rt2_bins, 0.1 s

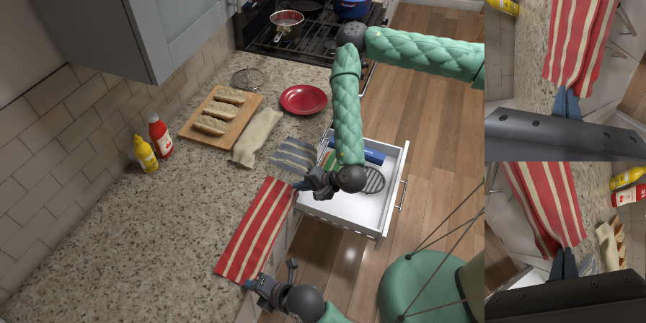R 734 -123 458, 74 -28 -61, 53 -33 78, 2. L 881 219 456, 69 -38 -61, -56 26 -79, 2. Base. Camera 805 517 1366, 11 -64 -76, -99 -7 -8

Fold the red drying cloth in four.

0 129 128 129 129 129 128 255 129 128 129 128 129 128 254 128 128 128
